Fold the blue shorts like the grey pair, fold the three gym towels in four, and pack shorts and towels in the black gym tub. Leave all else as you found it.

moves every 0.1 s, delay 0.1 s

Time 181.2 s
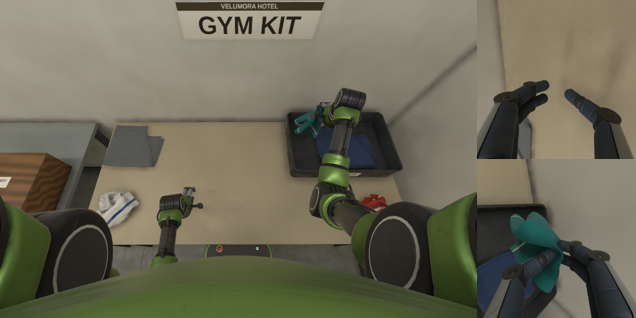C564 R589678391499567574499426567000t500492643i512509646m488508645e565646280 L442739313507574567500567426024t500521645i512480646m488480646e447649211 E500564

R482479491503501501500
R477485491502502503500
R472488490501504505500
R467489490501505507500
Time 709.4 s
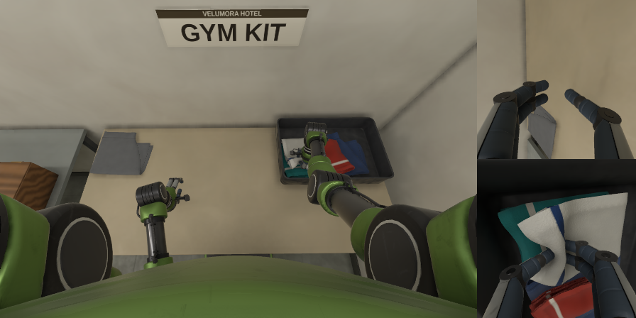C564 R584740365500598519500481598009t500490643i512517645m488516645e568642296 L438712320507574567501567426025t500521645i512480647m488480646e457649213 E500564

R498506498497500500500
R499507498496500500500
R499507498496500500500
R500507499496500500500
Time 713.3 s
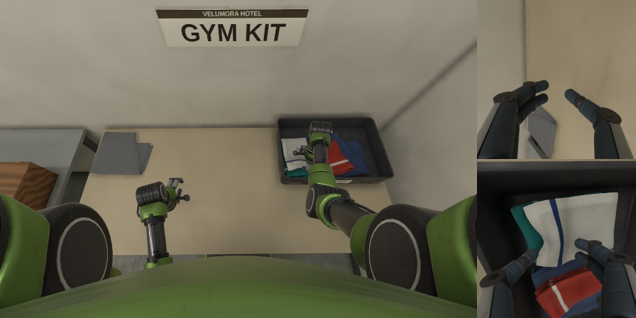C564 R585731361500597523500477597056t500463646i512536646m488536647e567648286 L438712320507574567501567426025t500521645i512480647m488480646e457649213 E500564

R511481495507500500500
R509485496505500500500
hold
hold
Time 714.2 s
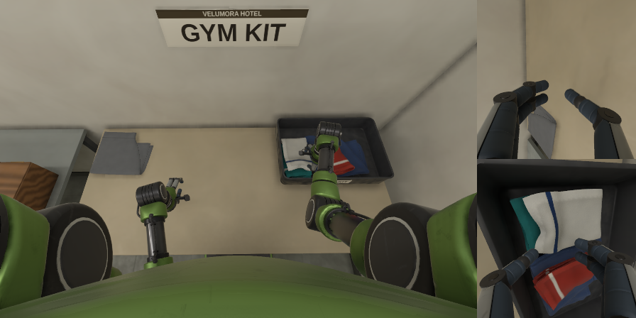C564 R589724360500595530500470595056t500463646i512536646m488536647e567651278 L438712320507574567501567426025t500521645i512480647m488480646e457649213 E500564

Re500508499 L500507499e500508500
Re500514498 L500513499e500514500
R500499499e499519497 L499517499e500518500
Re499521498 L499519499e500520500
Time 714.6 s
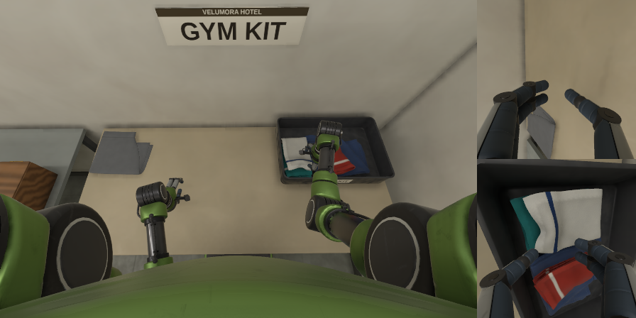C564 R588722359500595531500469595056t500463646i512536646m488536647e565651276 L437712319507574567501567426025t500521645i512480647m488480646e455650212 E500564

R500499499e500520498 L499518499e500520500
R500500499e500517499 L500515499e500516500
Re500511500 L500510499e500511500
hold
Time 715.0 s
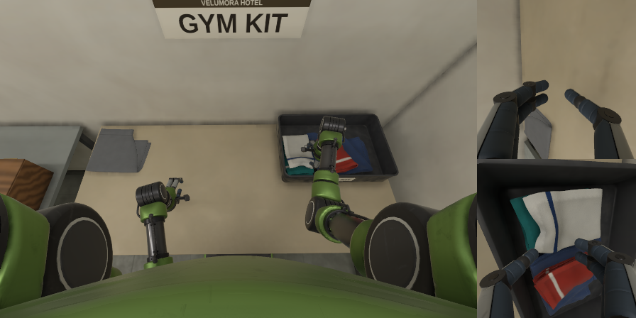C564 R586713360500595531500469595056t500463646i512536646m488536647e563649277 L435710320507574567500567426025t500521645i512480647m488480646e454647213 E500564

hold
hold
R499501501499500500500t500503500i500498500m500498500
R498504503497500500500t500505500i500495500m500495500
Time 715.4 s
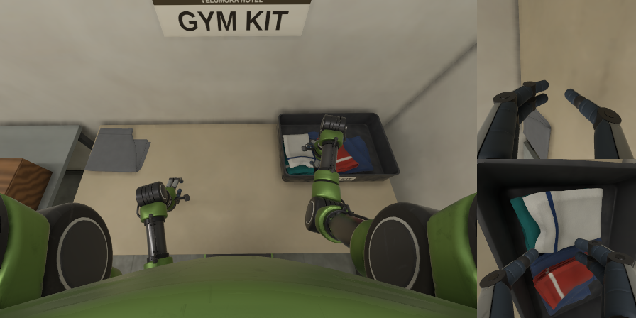C564 R587714361500595531500469595056t500463646i512536646m488536647e564651278 L436712321507574567500567426025t500521645i512480647m488480646e454649214 E500564

R496508506494500500500t500505500
R496512508492500500500t500504500i500495500m500495500
R495514509490500500500t500504500
R495515509490500500500t500514497i500490498m500490498
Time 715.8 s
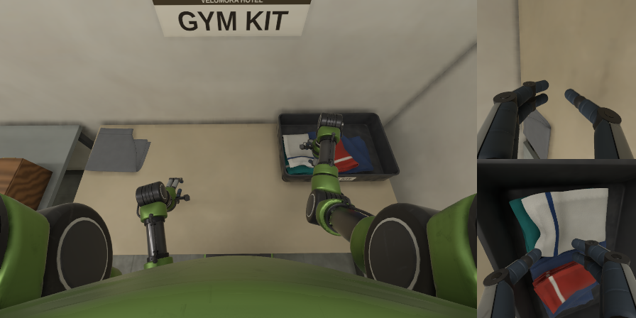C564 R586717363500597524500476597045t500468646i512531646m488531647e564649283 L436712321507574567500567426025t500521645i512480647m488480646e454649214 E500564

R495515508489500500500t500505499i500497499m500496499
R496516507489500500500t500498500i500501500m500501500
R497517507490500500500m500504501
R497518508490500500500t500495501
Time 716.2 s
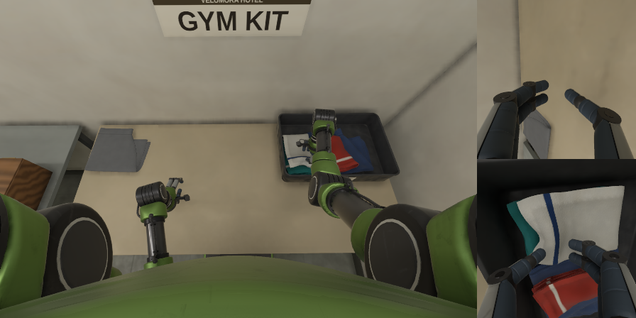C564 R584723366500599511500489599037t500473645i512527646m488527646e566643295 L436712321507574567500567426025t500521645i512480647m488480646e454649214 E500564

R497516506492500500500
R498511504494500500500
R498506500496500500500
R499502499
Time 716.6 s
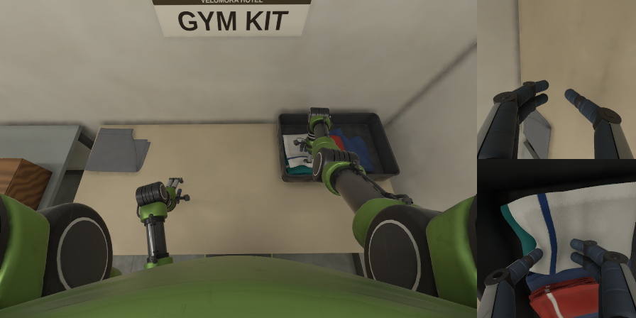C564 R584729368500600501500499600042t500470645i512529646m488529646e568633309 L436712321507574567500567426025t500521645i512480647m488480646e454649214 E500564

hold
R500499498
hold
hold
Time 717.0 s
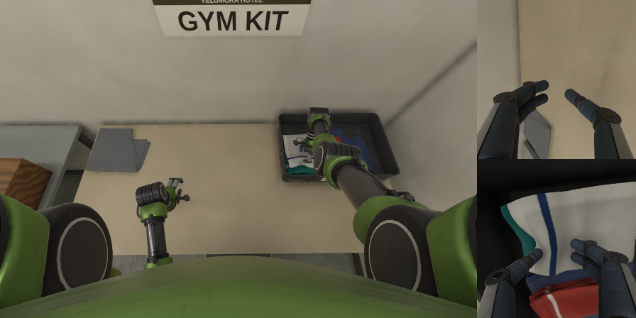C564 R584729368500600500500500600042t500470645i512529646m488529646e569630312 L436712321507574567500567426025t500521645i512480647m488480646e454649214 E500564

R500500499 L500501500
R500501499e500502500 L500502499
R500502499e500503500 L500503499
R499502499e500505499 L499503499
R499502498e500502500 L499502499
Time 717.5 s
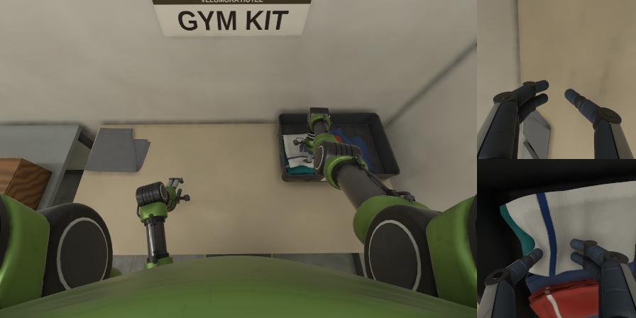C564 R584729368500600500500500600042t500470645i512529646m488529646e569630312 L436712321507574567500567426025t500521645i512480647m488480646e454649214 E500564

R499501498e500501501
hold
L500500499
hold
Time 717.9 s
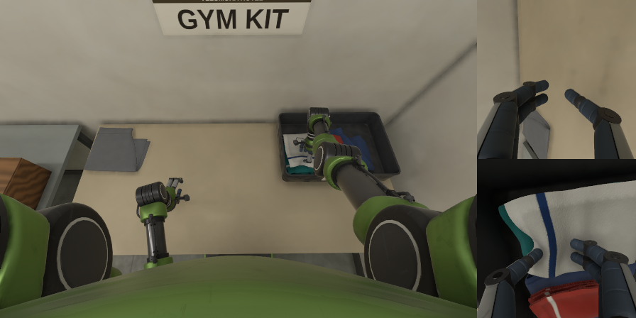C564 R584726366500600500500500600042t500470645i512529646m488529646e569627310 L436709319507574567501567426025t500521645i512480647m488480646e456646212 E500564

hold
L499493508
L498486519
L498479529
L498477533
L498477532
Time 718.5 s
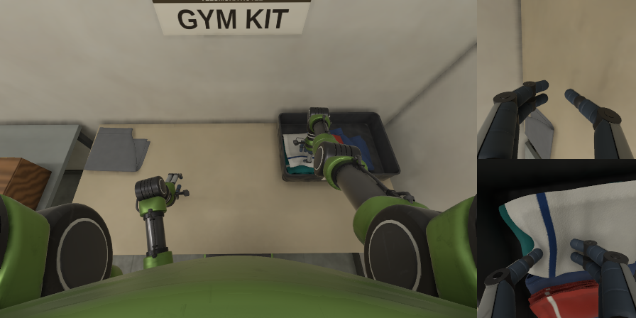C564 R584726366500600500500500600042t500470645i512529646m488529646e569627310 L436705324507574567501567426025t500521645i512480647m488480646e454648216 E500564

L497478529
L498485519
hold
hold
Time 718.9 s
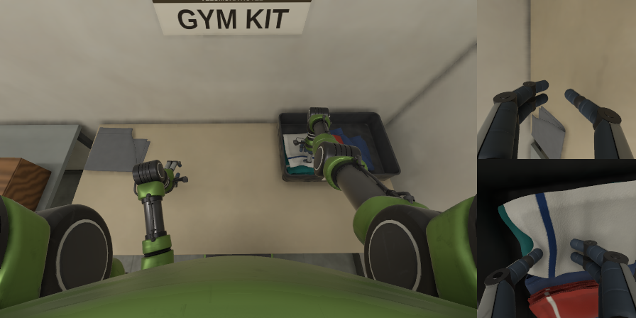C564 R584726366500600500500500600042t500470645i512529646m488529646e570627310 L436698333507574567501567426025t500521645i512480647m488480646e451651225 E500564

hold
hold
hold
hold
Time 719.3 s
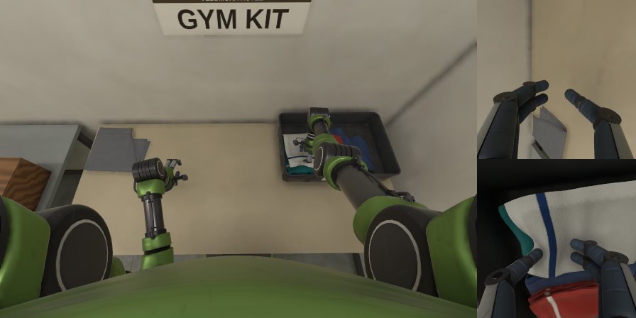C564 R584726366500600500500500600042t500470645i512529646m488529646e569627310 L435697335507574567501567426025t500521645i512480647m488480646e450651226 E500564

L498500499
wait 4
L500500499
R500500499 L500501499
R500501499e500500502 L500502499
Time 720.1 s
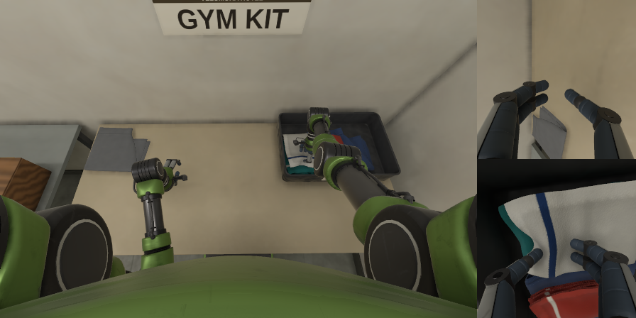C564 R584726366500600500500500600042t500470645i512529646m488529646e570627310 L435697335507574567501567426025t500521645i512480647m488480646e451651226 E500564

R500502499e500502501 L500503499
R500503499e500504500 L500503499
R500503498e500504501 L500504499
R500504498e500504501 L499504499
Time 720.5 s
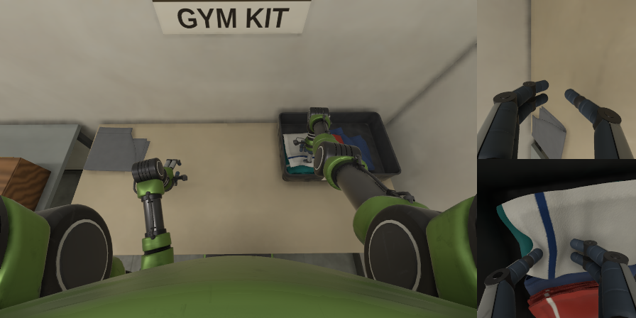C564 R585726366500600500500500600042t500470645i512529646m488529646e570627310 L435698335507574567501567426025t500521645i512480647m488480646e451651226 E500564

R499504498e500504501 L499505499
R499505499e500505501 L499505499
R499505499e500505501 L500505499
R500505499e500505501 L500506499
